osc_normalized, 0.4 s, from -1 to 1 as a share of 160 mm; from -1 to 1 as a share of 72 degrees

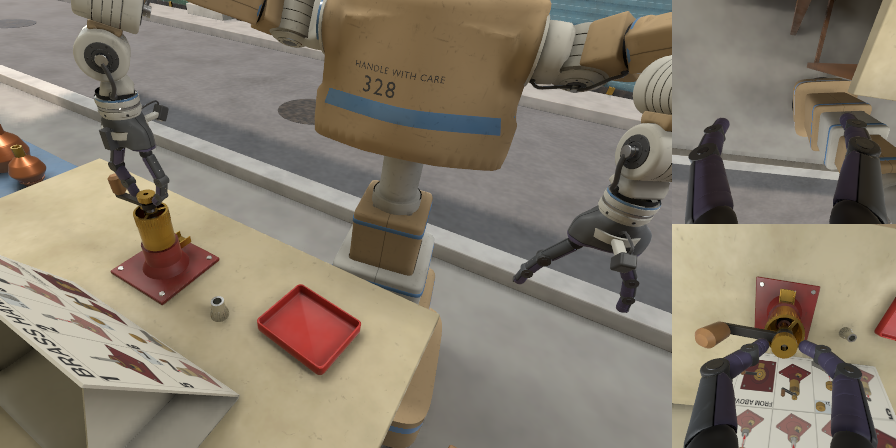R 422 -391 983, 0 0 -100, 9 100 0, 35, tips 0 -26 146, 0 25 147. L 338 330 955, 0 0 -100, 0 -100 0, 126, tips 0 75 146, 0 -74 147. Base. Camera 842 93 1368, -76 -23 -61, -33 94 6

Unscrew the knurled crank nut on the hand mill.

[-0.001, 0.002, -0.001, -0.001, -0.003, -0.695, 0.45, 0.000, 0.000, 0.000, 0.000, 0.000, 0.000, 0.000, 0.000, 0.000, 0.000, 0.000, 0.000, -1.00, 0.000, 0.000, 0.000, 0.000, 0.000, 0.000, 0.000, 0.000, 0.000]
